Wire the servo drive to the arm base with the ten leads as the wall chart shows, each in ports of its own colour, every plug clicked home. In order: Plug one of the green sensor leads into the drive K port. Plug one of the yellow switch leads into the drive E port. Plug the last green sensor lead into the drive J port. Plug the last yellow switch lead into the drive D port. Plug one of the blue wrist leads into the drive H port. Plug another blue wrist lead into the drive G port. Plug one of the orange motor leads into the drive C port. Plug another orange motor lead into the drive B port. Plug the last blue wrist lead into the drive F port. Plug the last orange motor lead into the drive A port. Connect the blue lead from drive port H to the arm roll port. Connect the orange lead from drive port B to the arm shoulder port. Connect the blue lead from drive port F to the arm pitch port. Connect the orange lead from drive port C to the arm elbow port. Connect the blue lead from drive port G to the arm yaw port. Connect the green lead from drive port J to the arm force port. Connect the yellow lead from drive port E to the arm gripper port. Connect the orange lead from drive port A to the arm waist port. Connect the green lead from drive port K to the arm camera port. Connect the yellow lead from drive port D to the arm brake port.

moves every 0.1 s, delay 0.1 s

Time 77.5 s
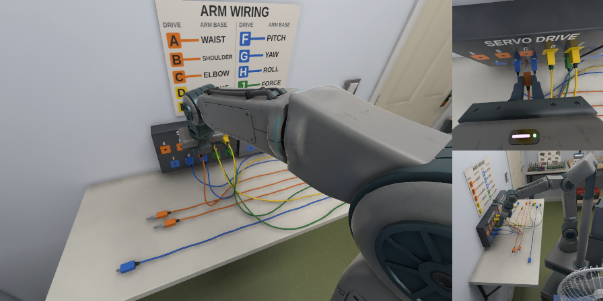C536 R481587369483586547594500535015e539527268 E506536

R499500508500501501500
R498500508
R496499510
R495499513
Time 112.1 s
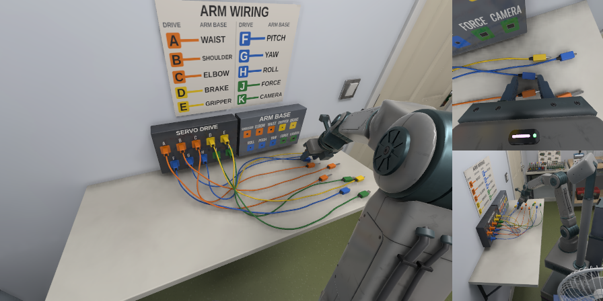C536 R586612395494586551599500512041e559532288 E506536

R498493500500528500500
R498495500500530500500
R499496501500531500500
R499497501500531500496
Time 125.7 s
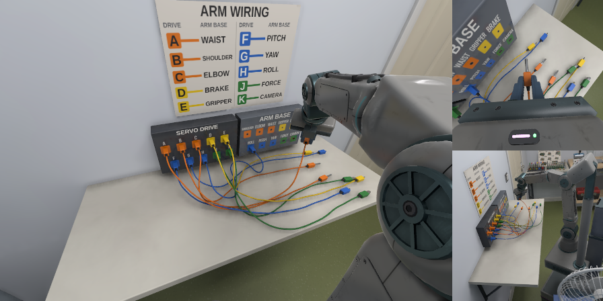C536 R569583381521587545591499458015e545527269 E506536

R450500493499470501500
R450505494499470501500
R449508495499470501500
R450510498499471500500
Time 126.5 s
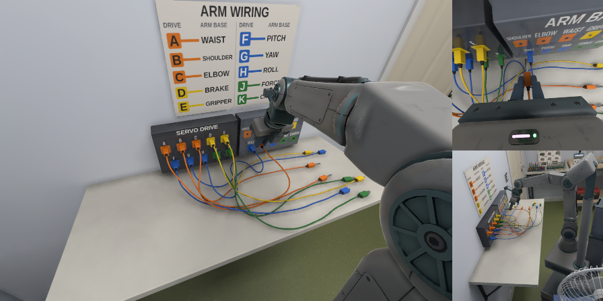C536 R530587382484588546594500533015e544527266 E506536

R495501511
R498501507500500500500
R499500503
hold
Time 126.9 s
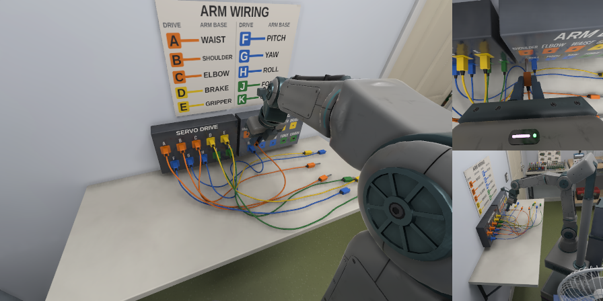C536 R528588386483587546594500535015e543527272 E506536

hold
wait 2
R500500503500501500500
R499499506
R498500508500501500500
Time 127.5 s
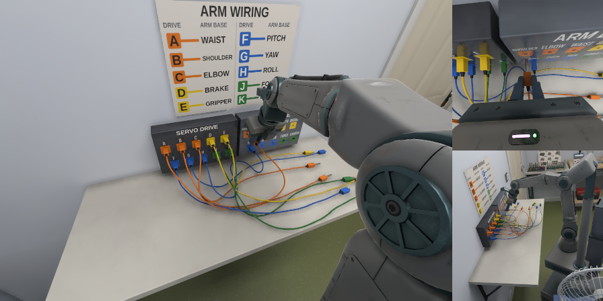C536 R528588387484587546594500534015e543527273 E506536

R497500508
R496499511
R495499514
R495500515
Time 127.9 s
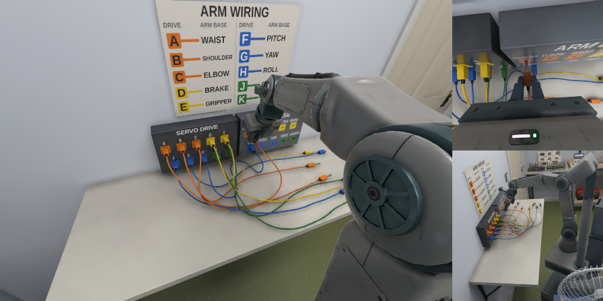C536 R526588392484588546594500534015e542528277 E506536

R495500515
R495500517
R494500519
R495501517
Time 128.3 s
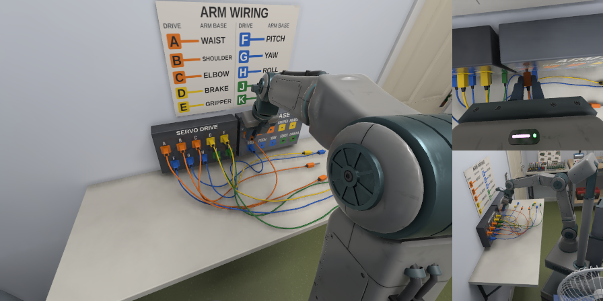C536 R524588397484588544594500534015e541529283 E506536

hold
R497500510502500501500
hold
hold
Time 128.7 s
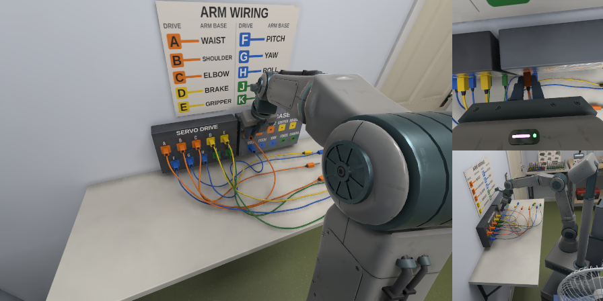C536 R524588397484589544594500534015e541529284 E506536

R499500504503500501508
R501500499503500501511
R501501498
R502499496
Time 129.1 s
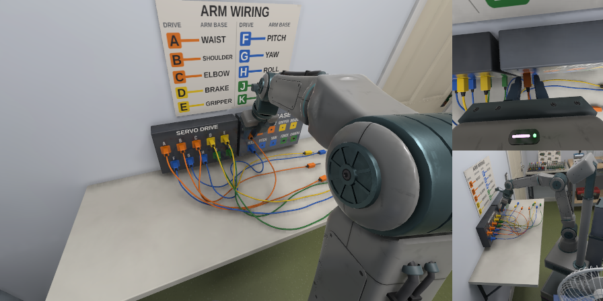C536 R525588396483587546594500534026e541529282 E506536

R503490494500501500500
R507481489500503500500
R518476481500509500500
R531477474500517500500
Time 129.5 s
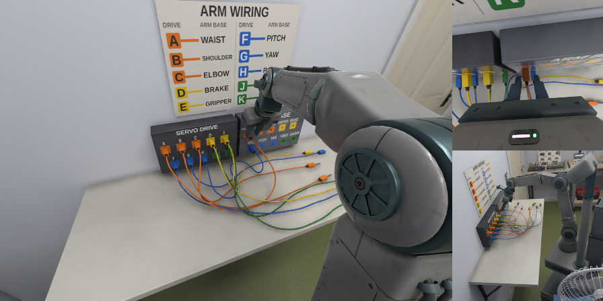C536 R528581391486587547596500528026e542528276 E506536

R541482471500524500500
R545488472501528499500
R545495474500529499500
R545500474500529500500
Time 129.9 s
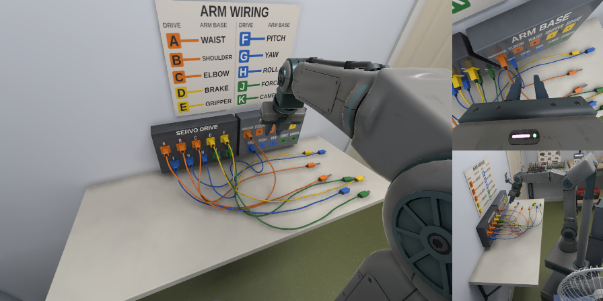C536 R546576380504587549600500491026e544527263 E506536

R546506474500529500500
R546511474501529499500
R545518474500530499500
R545524474500530499500
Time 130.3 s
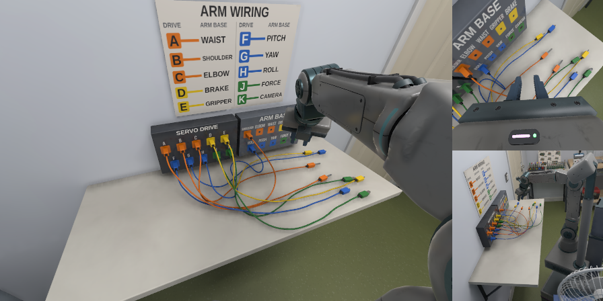C536 R565580369524587544587501451026e544527255 E506536

R545530474500529499500
R545534474500528499500
R544537476500528500500
R543538478500526500500
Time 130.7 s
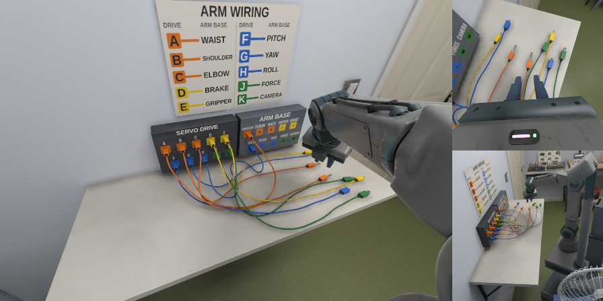C536 R584594358539587531560501420026e544527255 E506536

R538535483500521500500
R532530488500516499500
R522522495500510499500
R514514500
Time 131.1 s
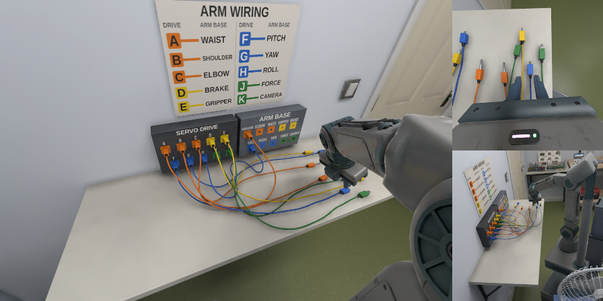C536 R596606353546586521540501409026e544527260 E506536

R508508502
R505505502
R502503501
hold
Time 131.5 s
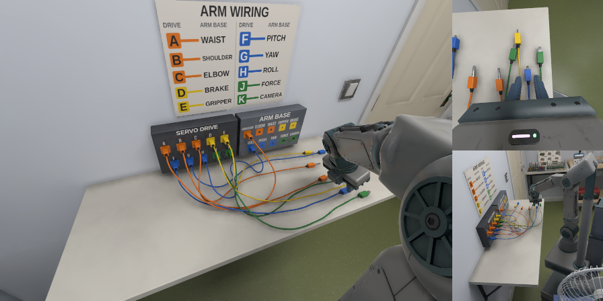C536 R600609354546586520539501408026e545527264 E506536

hold
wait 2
R504505501499501501500
R508511501499503501500
R507516501
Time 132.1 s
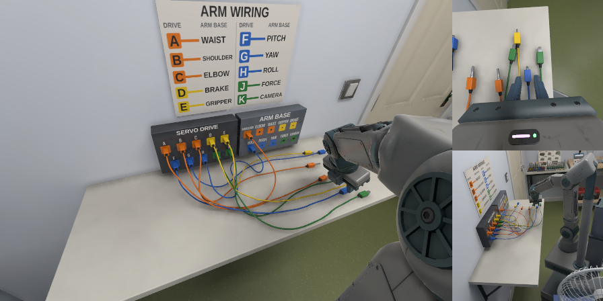C536 R601612354546587519537500407026e546527267 E506536

R504516500
R501510500
hold
hold
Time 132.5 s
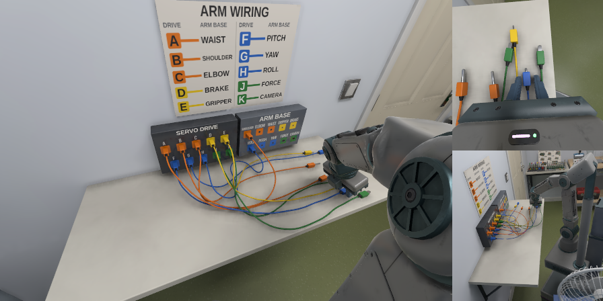C536 R602616354546587518536500407026e547527269 E506536

R500500500500500500474
hold
hold
hold
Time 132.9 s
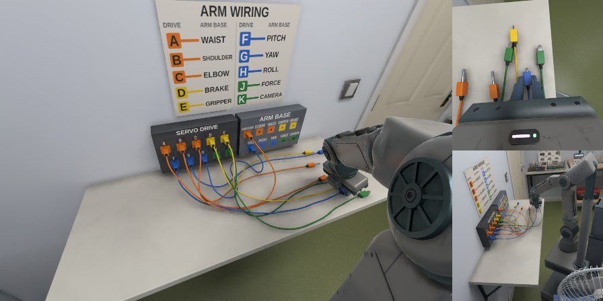C536 R602616354546587518536500407015e547527269 E506536

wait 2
R500489500
R498477502500498500500
R489467507500491500500
R479464513500483500500
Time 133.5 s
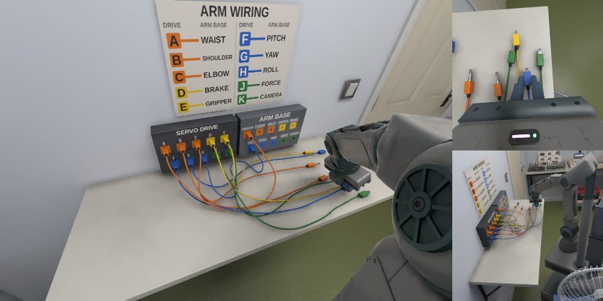C536 R600608355545587521541500409015e546527265 E506536

R470469518500476500500
R465479520500472500500
R464488522500471500500
R464491521500471500500
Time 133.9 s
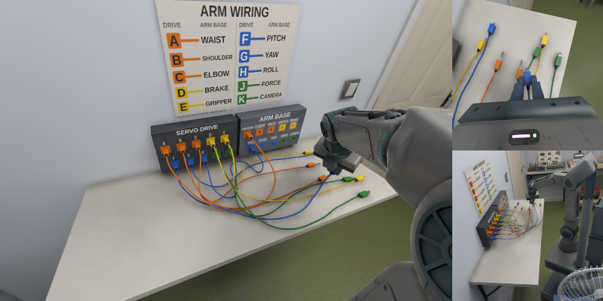C536 R587598363535587536572500430015e544527260 E506536

R464494521500471500500
R463497521500470501500
R463500522500470501500
R463502522500470501500
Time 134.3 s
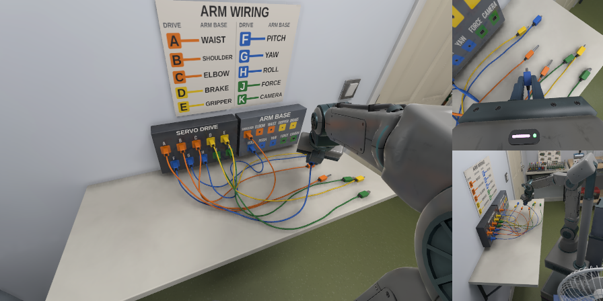C536 R573596371520587546592500461015e545527259 E506536

R463505521501471500500
R463507521501471500500
R462510523500470501500
R462510527500471501500
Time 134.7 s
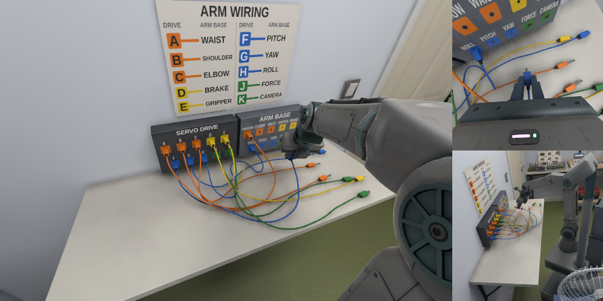C536 R558599380500586550600499502015e545527265 E506536

R466509530500476500500
R471508530500482500500
R481506526500490501500
R490503518
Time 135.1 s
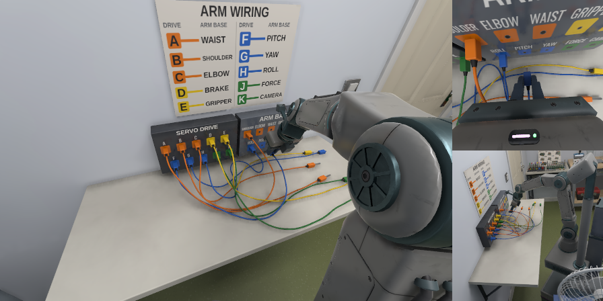C536 R544603393483587547594500534015e544529281 E506536

R496501511501499500500
R497500506
R499500503
R500500501
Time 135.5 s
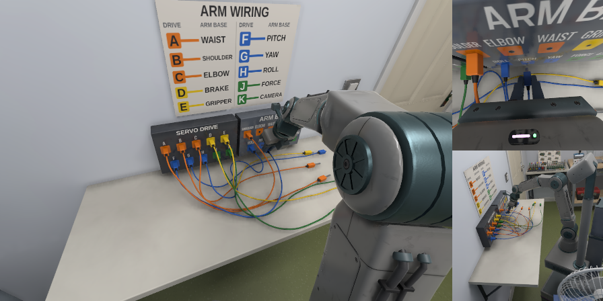C536 R543603397483586547594499535015e544529284 E506536

hold
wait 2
R501501501499501500500
R502502503
R501502505499501500500
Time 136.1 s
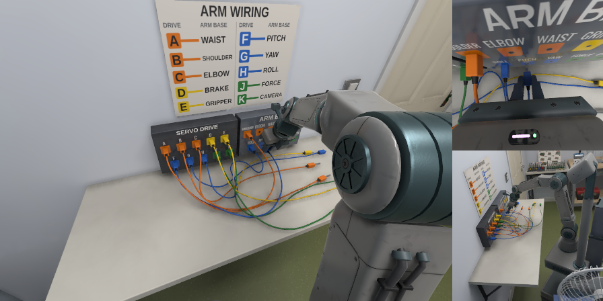C536 R543604397483587547594500534015e544530285 E506536

R500501505
R498500505
R498500506
R497500508
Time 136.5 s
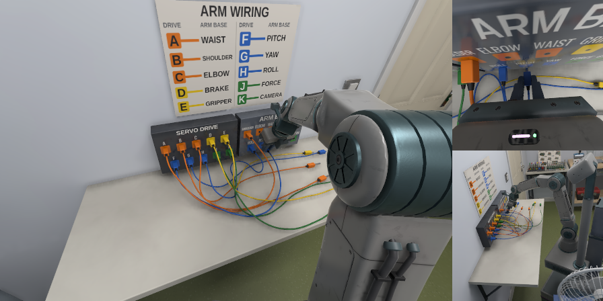C536 R543604399484587546594500533015e544530288 E506536

R497500510
R496500512
R496501514
hold
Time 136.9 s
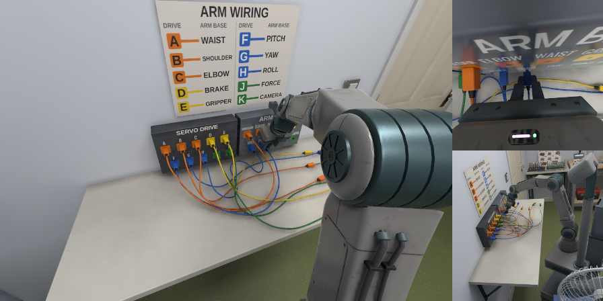C536 R541604402484588545594500534015e543531291 E506536

hold
R499501505503501500508
R500501501502501500511
R501500499
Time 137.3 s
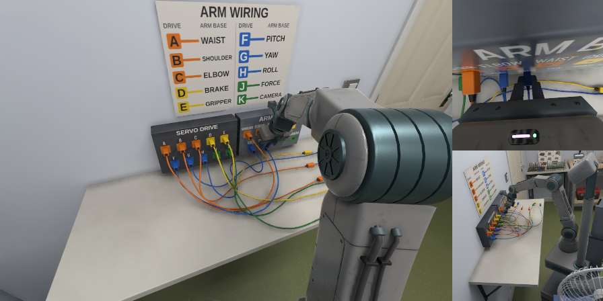C536 R541604403484587546594500533026e543531290 E506536

R502498497
R503490495
R505482491501502500500
R512476486501511500500
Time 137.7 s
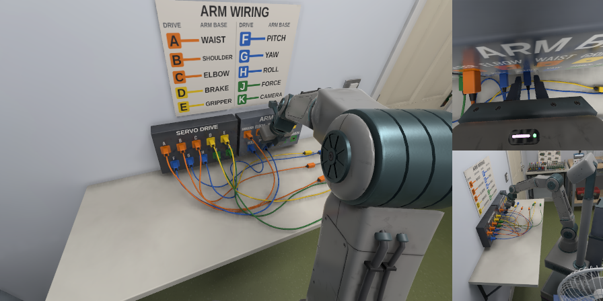C536 R542602401484587546594500533026e544530287 E506536

R518476485500520500500
R522482487500526500500
R523489490500528500500
R523494492500529500500
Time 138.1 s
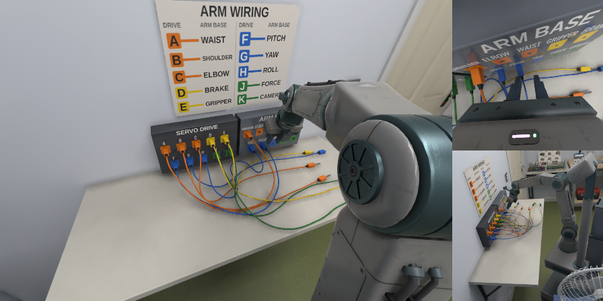C536 R550593395498587550600500504026e543528279 E506536

R522497493500530500500
R522500493500530499500
R522503493500529499500
R522506493500529500500
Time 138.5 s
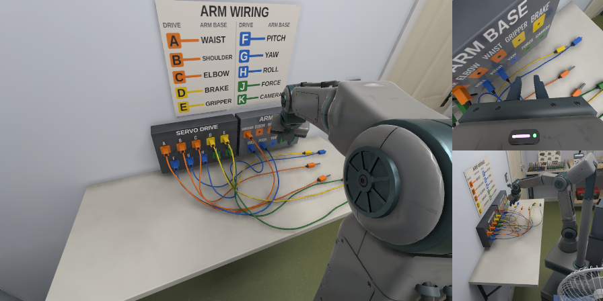C536 R559592392518587546593500463026e543528278 E506536

R522509492501530500500
R522511492501530500500
R522514492500529500500
R523517493500529500500
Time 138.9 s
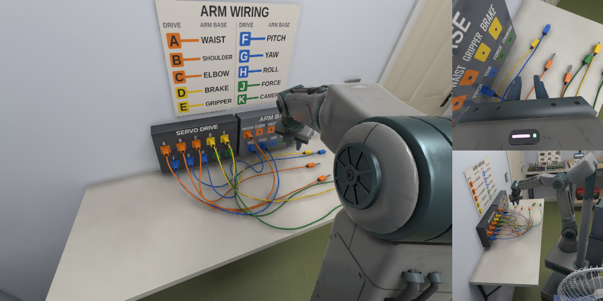C536 R567595389534586537573501432026e542529281 E506536

R523518493500529499500
R524520495500526499500e491507523
R523521497500521500500
R518518499500512500500
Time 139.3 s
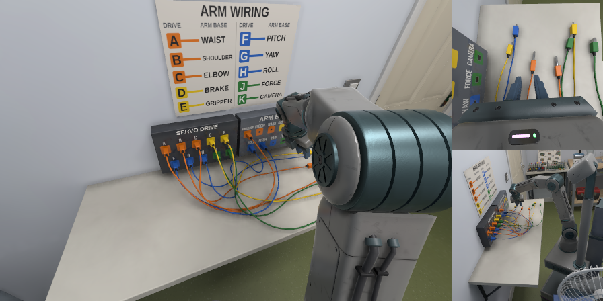C536 R577603387546586521540501409026e539531289 E506536

R514513500500506500500
R508508501
R505506502
hold
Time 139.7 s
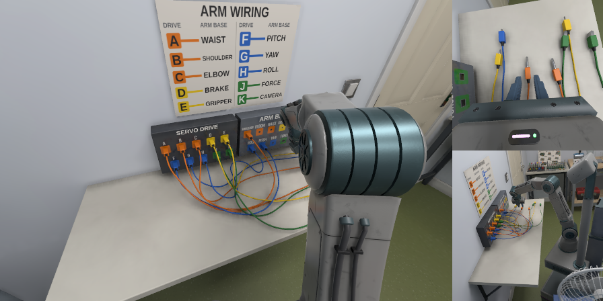C536 R583609387548586515529501404026e538533295 E506536

hold
hold
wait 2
R505505501499501500500
R509511502
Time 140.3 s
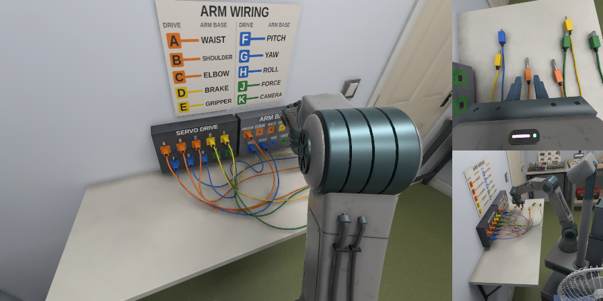C536 R583610387548586515529501404026e538533296 E506536

R509516502499501500500
R504516501
R501510500
hold
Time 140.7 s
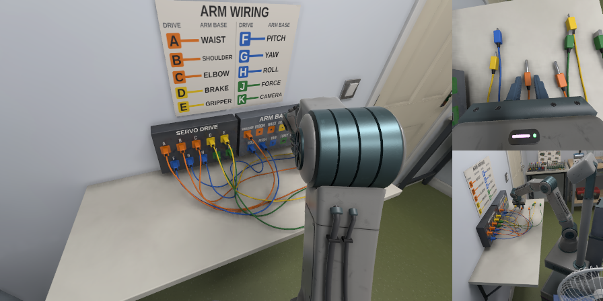C536 R586615388548587514528500404026e538535299 E506536

hold
R500500500500500500474
hold
hold
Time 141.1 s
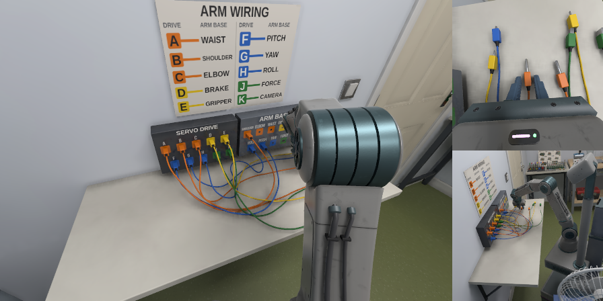C536 R586616388548587514528500404021e538535299 E506536

hold
hold
hold
R500488500
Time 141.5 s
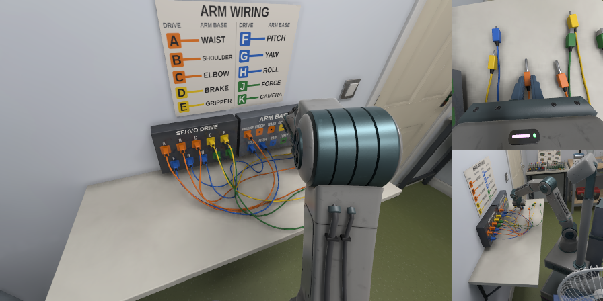C536 R586616388548587514528500404013e538535299 E506536

R499475500500498500500
R492460499500491500500
R485454498500483500500
R478454496500476500500
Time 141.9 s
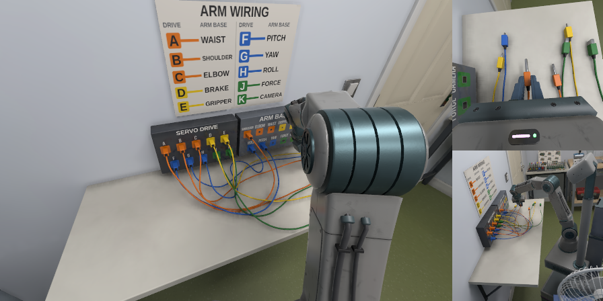C536 R583602387546586520540500408013e540532291 E506536

R475461495500472500500
R473468495500470500500
R473473496500470500500
R473478496500469500500
